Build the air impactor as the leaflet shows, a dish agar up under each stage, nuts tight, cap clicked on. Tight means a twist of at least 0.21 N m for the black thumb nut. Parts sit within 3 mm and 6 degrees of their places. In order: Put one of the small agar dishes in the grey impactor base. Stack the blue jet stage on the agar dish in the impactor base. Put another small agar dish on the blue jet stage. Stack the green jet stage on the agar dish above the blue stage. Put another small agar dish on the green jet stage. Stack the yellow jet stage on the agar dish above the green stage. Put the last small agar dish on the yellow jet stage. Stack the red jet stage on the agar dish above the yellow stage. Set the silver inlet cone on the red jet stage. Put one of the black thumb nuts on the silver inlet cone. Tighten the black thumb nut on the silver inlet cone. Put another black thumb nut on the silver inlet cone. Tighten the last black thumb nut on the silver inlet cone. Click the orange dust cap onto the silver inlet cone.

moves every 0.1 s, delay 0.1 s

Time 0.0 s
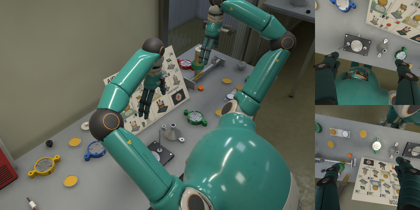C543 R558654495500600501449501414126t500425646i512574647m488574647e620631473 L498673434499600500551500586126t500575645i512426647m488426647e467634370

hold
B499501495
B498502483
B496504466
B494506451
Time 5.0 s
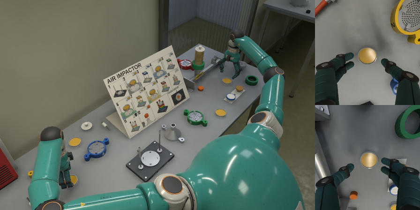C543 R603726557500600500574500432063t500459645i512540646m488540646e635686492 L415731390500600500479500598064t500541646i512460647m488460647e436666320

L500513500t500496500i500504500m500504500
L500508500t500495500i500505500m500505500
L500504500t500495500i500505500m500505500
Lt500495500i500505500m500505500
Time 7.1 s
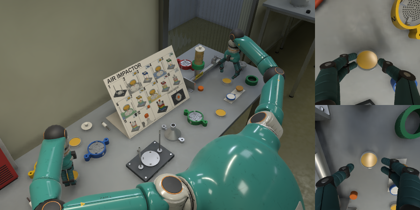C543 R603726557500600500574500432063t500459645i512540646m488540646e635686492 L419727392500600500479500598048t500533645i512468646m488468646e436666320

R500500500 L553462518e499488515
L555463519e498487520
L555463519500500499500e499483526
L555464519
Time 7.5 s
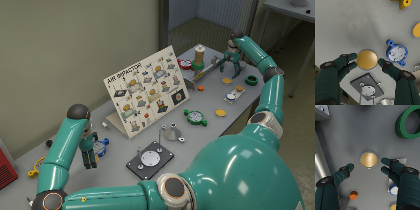C543 R603726557500600500574500432063t500459645i512540646m488540646e635686492 L441711399499600500479500598048t500533645i512468646m488468646e435661326

L557467519
L560476520
L562485521
L564494522e512478548
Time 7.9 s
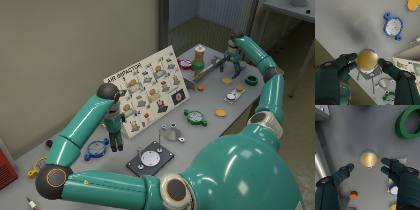C543 R603726557500600500574500432063t500459645i512540646m488540646e635686492 L466697408499600500479500598048t500533645i512468646m488468646e436653342

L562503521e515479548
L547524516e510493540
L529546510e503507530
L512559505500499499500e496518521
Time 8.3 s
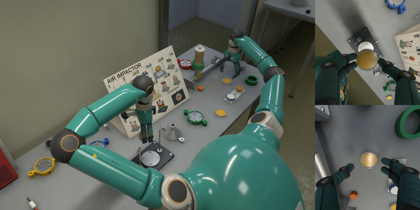C543 R604726557500600500574500432063t500459645i512540646m488540646e635686492 L491699416499600500479500598048t500533645i512468646m488468646e441645362

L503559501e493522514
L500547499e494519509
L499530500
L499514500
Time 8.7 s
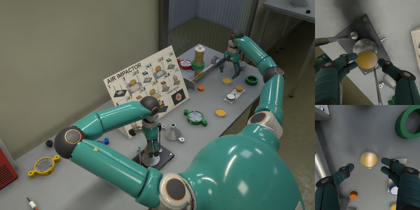C543 R603726557500600500574500432063t500459645i512540646m488540646e635686492 L494723417500600500478500598048t500533645i512468646m488468646e439653369

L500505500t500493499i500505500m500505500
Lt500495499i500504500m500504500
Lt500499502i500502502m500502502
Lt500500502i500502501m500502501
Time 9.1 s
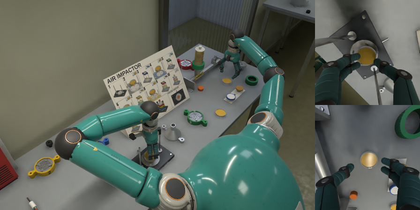C543 R603726557500600500574500432063t500459645i512540646m488540646e635686492 L494727417501600500478500598028t500521643i512477645m488477645e439655370

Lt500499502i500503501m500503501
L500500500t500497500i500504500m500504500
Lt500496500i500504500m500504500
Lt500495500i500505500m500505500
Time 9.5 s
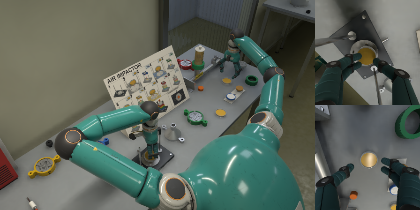C543 R603726557500600500574500432063t500459645i512540646m488540646e635686492 L494727417501600500478500598025t500521645i512479646m488479646e439655370

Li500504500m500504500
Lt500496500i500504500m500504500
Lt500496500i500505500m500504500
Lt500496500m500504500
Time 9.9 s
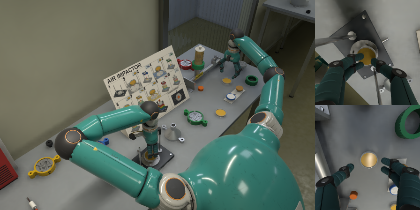C543 R603726557500600500574500432063t500459645i512540646m488540646e635686492 L494727417501600500478500598015t500516645i512484646m488484646e439655370

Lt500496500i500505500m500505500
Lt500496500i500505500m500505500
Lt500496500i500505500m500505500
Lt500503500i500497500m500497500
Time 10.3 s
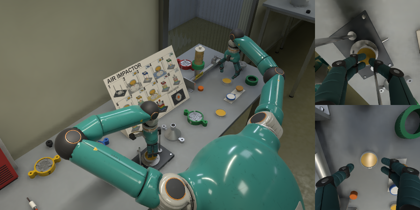C543 R603726557500600500574500432063t500459645i512540646m488540646e635686492 L494727417501600500478500598004t500511645i512490647m488490646e439655370

L500499499501503501500t500513500i500487500m500487500
L500499499502506501500t500521500i500479500m500479500
L500498498503507501500t500525500i500475500m500475500
L500498498503507501500t500520500i500480500m500480500
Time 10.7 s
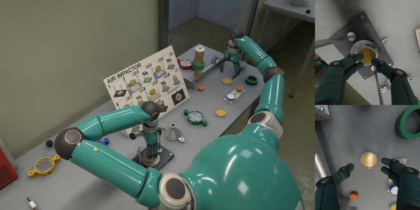C543 R603726557500600500574500432063t500459645i512540646m488540646e635686492 L494726417500600502482498598024t500521645i512480647m488480647e438655370

L500498498503507501500
L500498498503508501500i500494500
L499499498503508500500
L499499498503507500500
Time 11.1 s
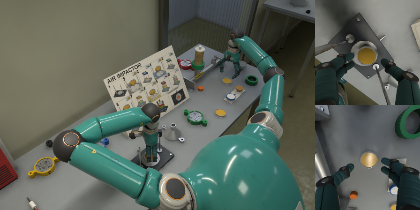C543 R603726557500600500574500432063t500459645i512540646m488540646e635686492 L494725416498600506494493600062t500540645i512461647m488461647e438655367

L500499498502505500500
L501499500501502500500
L500500501
hold
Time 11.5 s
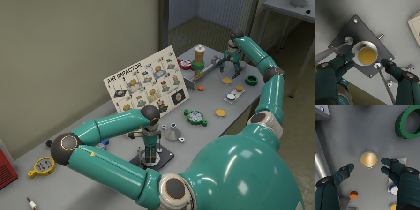C543 R603726557500600500574500432063t500459645i512540646m488540646e635686492 L494725416499600510501490600064t500541645i512460647m488460647e437655365

hold
L500505500
L500509501
L500511501
L500510501t500496500i500504500m500504500
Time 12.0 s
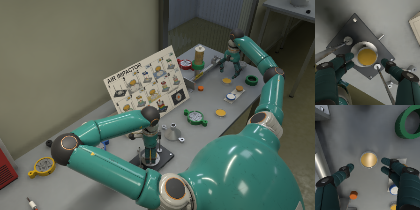C543 R603726557500600500574500432063t500459645i512540646m488540646e635686492 L494727416499600510501490600064t500541645i512460647m488460647e437656366

L500507501t500495500i500505500m500505500
L499504501t500495500i500505500m500505500
Lt500495500i500505500m500505500
L500500500t500495500i500505500m500505500
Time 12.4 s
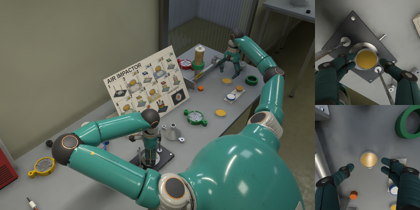C543 R603726557500600500574500432063t500459645i512540646m488540646e635686492 L494730417499600510501490600055t500537646i512464647m488465647e436658367

Lt500495500i500505500m500505500
Lt500499500i500501500m500501500
Lt500496499i500503499m500503499
Lt500492498i500505499m500505499
Lt500490498i500507499m500507499
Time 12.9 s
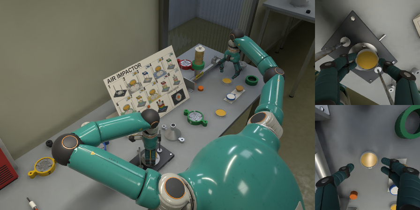C543 R603726557500600500574500432063t500459645i512540646m488540646e635686492 L494730417499600510501490600050t500534646i512467647m488468647e436658367

hold
Li500508499m500508499
hold
Lm500507499
L500499500
L500497500500499500500
L500496499499496500500
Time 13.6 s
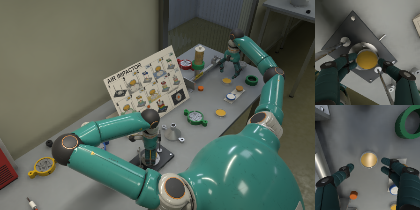C543 R603726557500600500574500432063t500459645i512540646m488540646e635686492 L494730417499600510501490600048t500533645i512468647m488468647e436658367

L499496498497492500500
L499497498495490499500e503495503
L499497499495490499500
L500496498496491499500
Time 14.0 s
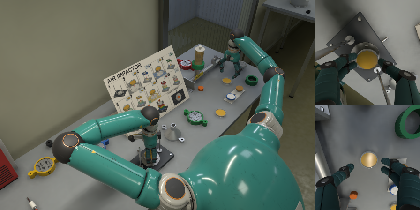C543 R603726557500600500574500432063t500459645i512540646m488540646e635686492 L494728416499600504487496599048t500533645i512468647m488468647e437656368

L500497498496491499500
hold
hold
hold
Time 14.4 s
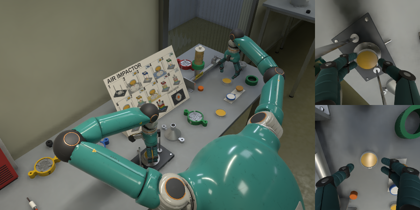C543 R603726557500600500574500432063t500459645i512540646m488540646e635686492 L494727415500600500479500598048t500533645i512468647m488468647e438656369

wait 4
L499503499
L499507499
L499509499
L500507500
L500504500
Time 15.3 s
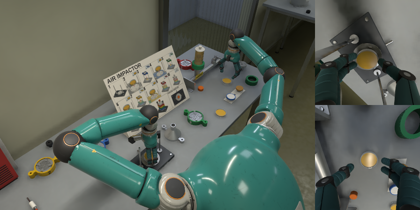C543 R603726557500600500574500432063t500459645i512540646m488540646e635686492 L493730415500600500479500598048t500533645i512468647m488468647e437657369

hold
hold
hold
L500499500t500493499i500506499m500505499
Lt500498500i500502500m500502500
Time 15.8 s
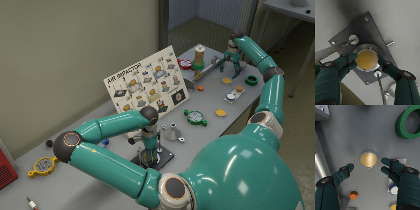C543 R603726557500600500574500432063t500459645i512540646m488540646e635686492 L493731415500600500479500598048t500533645i512468647m488468647e437657369

Lt500501500i500499500m500499500
Lt500502500i500498500m500498500
L500499500t500503500i500496500m500497500
L500497500t500503500i500496500m500496500
L500489500m500497500
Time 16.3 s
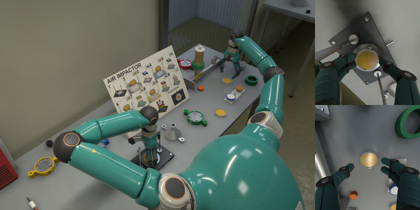C543 R603726557500600500574500432063t500459645i512540646m488540646e635686492 L493731415500600500479500598053t500536646i512466647m488466647e437657369

L500479500t500503500i500497500m500496500
L501464500t500511500i500489500m500489500e505482491
L500450501t500515500i500485500m500485500e507477488
L497442501500499500500e508478486
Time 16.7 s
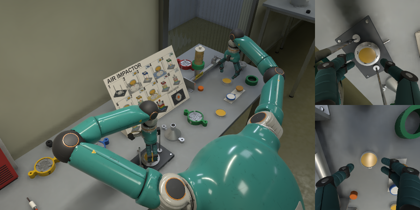C543 R603726557500600500574500432063t500459645i512540646m488540646e635686492 L493721415500600500479500598064t500541646i512460647m488460647e438653366

L491443502500497499500e506483485
L473457506500491500500e501492483
L454475511500485500500e496501482
L443492513499481500500e493508484
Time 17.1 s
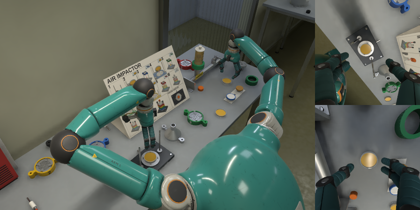C543 R604726557500600500574500432063t500459645i512540646m488540646e635686492 L488698416500600501473499596087t500552646i512448647m488449647e440646359

L440505514499480500500
L443519513500481501500
L446530512500483501500
L450536512500484501500
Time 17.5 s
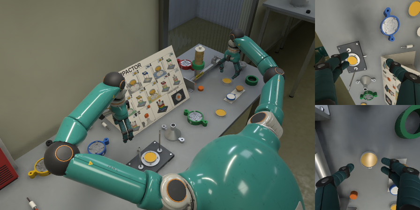C543 R603726557500600500574500432063t500459645i512540646m488540646e635686492 L463699422501600500447501585088t500553646i512448647m488448647e437651354

L453539511501484501500
L456538510501485501500
L460535509500487501500e496512503
L470526507500491501500e498507505
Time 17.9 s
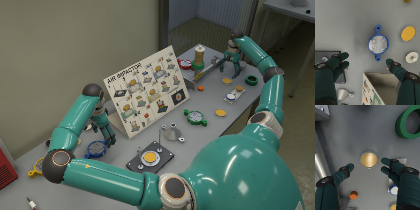C543 R603726557500600500574500432063t500459645i512540646m488540646e635686492 L440717427501600500426501568088t500553646i512448647m488448647e433660354

L481516505500494501500
L491508502
hold
hold
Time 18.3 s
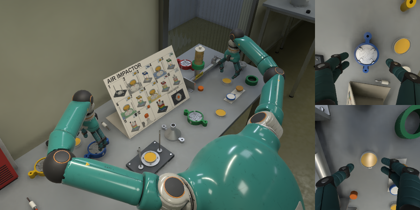C543 R603726557500600500574500432063t500459645i512540646m488540646e635686492 L433724429500600499421500562088t500553646i512448647m488448647e433661355

hold
hold
L502505501
L503512501
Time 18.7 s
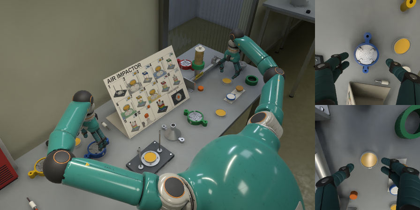C543 R603726557500600500574500432063t500459645i512540646m488540646e635686492 L433724429500600500422500562088t500553646i512448647m488448647e433661355

L503518501
L502520501
L501518501
L500514500t500494500i500503500m500504500
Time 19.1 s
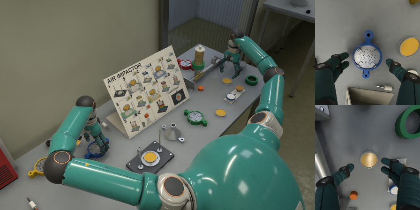C543 R603726557500600500574500432063t500459645i512540646m488540646e635686492 L434731429500600500422500562088t500553646i512448647m488448647e432664356

L500508500i500504500
L500504500m500505500
Li500504500m500505500
Li500504500m500505500
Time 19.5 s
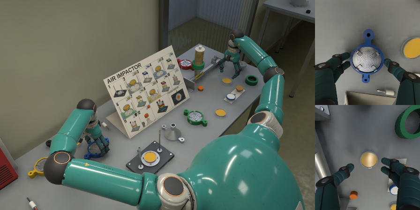C543 R603726557500600500574500432063t500459645i512540646m488540646e635686492 L434735430500600500422500562077t500547646i512453647m488454647e432665357

Lt500499500i500504500m500505500
Lt500502500i500504500m500499500
Li500504500m500499500
Lt500497500i500501500m500502500
Lt500491500i500505500m500507500
Lt500486499i500509499m500511499
Lt500486499i500510499m500511499
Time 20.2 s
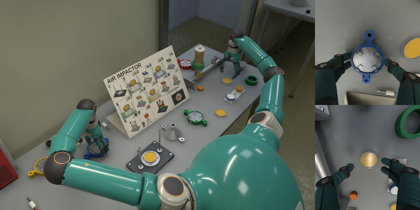C543 R603726557500600500574500432063t500459645i512540646m488540646e635686492 L434735430500600500422500562074t500547646i512456647m488456647e432665356

Lt500486499i500512499m500512499
Lt500485499
L500498500
L500495500
L502486500
L506476499
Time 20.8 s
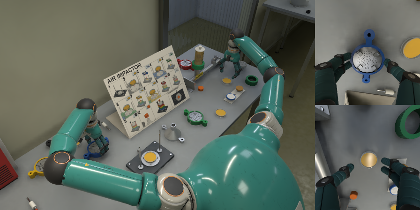C543 R603726557500600500574500432063t500459645i512540646m488540646e635686492 L434733429500600500422500562073t500546646i512456647m488456647e432665356

L517463496501501500500
L529454493500502500500e506480493
L538450491e508476494
L544451489500501500500
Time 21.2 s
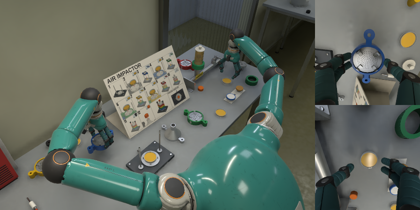C543 R603726557500600500574500432063t500459645i512540646m488540646e635686492 L443717427500600500423499563073t500546646i512456647m488456647e433659354

L546452489500502499500
L548456488499502499500
L554466487499502499500
L560478486499502499500
